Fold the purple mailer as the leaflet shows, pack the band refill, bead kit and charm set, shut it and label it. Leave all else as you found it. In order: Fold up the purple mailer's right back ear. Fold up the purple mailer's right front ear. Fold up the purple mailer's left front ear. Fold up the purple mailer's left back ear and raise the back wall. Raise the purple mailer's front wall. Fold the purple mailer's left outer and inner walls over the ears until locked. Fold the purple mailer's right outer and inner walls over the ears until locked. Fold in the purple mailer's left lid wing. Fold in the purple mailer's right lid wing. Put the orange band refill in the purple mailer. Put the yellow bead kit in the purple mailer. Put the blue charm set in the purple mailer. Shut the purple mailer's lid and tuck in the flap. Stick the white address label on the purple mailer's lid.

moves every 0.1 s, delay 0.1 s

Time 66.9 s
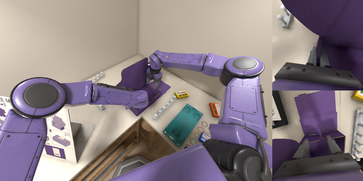C550 R528634373499600502567502426060e589558318 L483643341461582542575501567012e442552285 E482550

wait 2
L498507501500500502509
L497512501
L497517501
L497521500500500502509
L497520501
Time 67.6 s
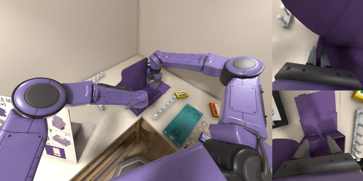C550 R528634373499600502567502426060e589558319 L483644341461582542574501567014e442553286 E482550

L496518501
L496516502
hold
hold
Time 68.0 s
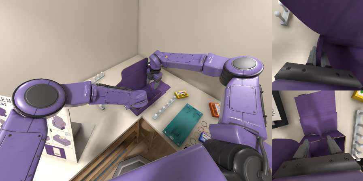C550 R528634374499600502567502426060e589558319 L483645341464584540574501567014e441554287 E482550

L496516502504500506509
hold
hold
L495516502
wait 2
L495506502504501506516
L496497502
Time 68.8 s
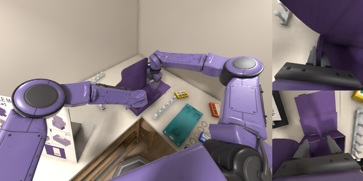C550 R528634374499600502567502426060e589558319 L483645341464585539574500567014e440555287 E482550

L496495503
hold
hold
L498501502
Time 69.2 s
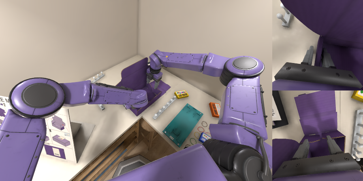C550 R528633373499600502568502426060e589558318 L483643340462583541574502567030e441553285 E482550

hold
L498502501501500502500
hold
hold
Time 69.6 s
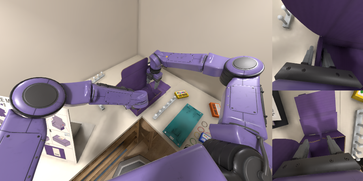C550 R528633373499600502567502426060e589558318 L482643340461582542574502567030e442553285 E482550

L499503502501500501470
hold
hold
hold
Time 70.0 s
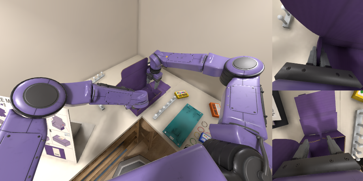C550 R528634373499600502568502426060e589558318 L483643341461582542574501567012e442553285 E482550

hold
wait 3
L497508501500501502509
L497512501
L497518501
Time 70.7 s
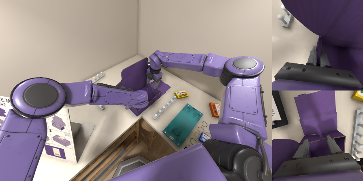C550 R528634373499600502568502426060e589558318 L483643341461582542574501567013e442553285 E482550

L498523501500501502509
L497523501
hold
L496518502503501505500
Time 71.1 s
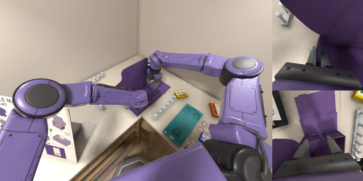C550 R528634374499600502567502426060e589558319 L483645341463584540574501567014e441555287 E482550

hold
hold
hold
L495517503
hold
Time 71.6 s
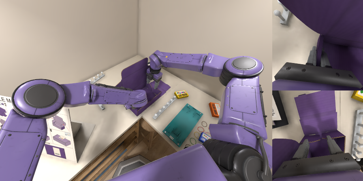C550 R528634374499600502567502426060e589558319 L483646341464585539574500567014e440555287 E482550

hold
L495517503
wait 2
L497506503505500507520
L499496504
L500494504
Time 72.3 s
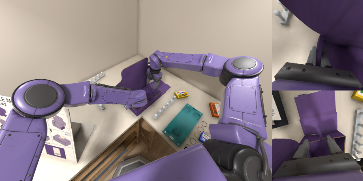C550 R528634374499600502567502426060e589558319 L483646341464585539574501567029e440555287 E482550

L500495504
hold
L501501503502500503500
hold
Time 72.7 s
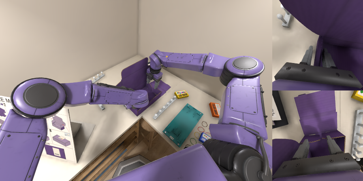C550 R528633373499600502567502426060e590558318 L483643341461582541574501567034e442553286 E482550

L501502502
hold
hold
L498502500498500504497
L497502499495500507497
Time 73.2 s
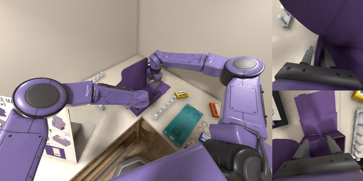C550 R528633373499600502567502426060e590558318 L483643341460582542574502567034e443553286 E482550

L497502499495500507497
hold
L499503501499499502497
hold
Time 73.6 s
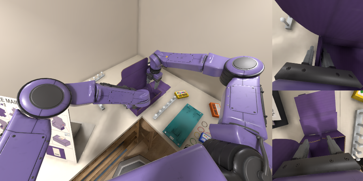C550 R528634373499600502567502426060e589558318 L482643340456581538574509566028e445553285 E482550

L499503501500499501497
hold
L500502501501500501497
hold
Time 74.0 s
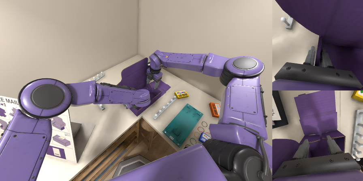C550 R528634373499600502567502426060e590558318 L482643340456582537574509567022e445553286 E482550

L500502502501500501497
hold
L499502501500500501497
hold
L499502501500500502497
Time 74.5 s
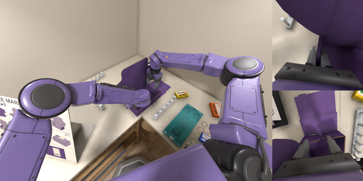C550 R528634373499600502567502426060e590558318 L483643340456581538574509567015e445553285 E482550

hold
L499502501500501502497
L499505501500501502496
L499509501500500502508
L498514500
L498519500e501514504
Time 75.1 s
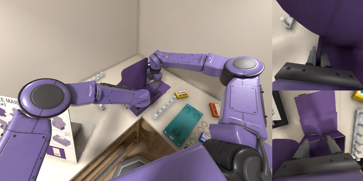C550 R528634373499600502568502426060e589558319 L483643341456582538574508567015e445554286 E482550

L498520500e501517505
L498519501e503515504
L497518501501501504508e507509502
Le511506501
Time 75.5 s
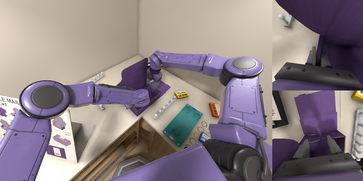C550 R529634374499600502567502426060e589558319 L483645340459584536574507567016e442557287 E482550

hold
hold
hold
hold
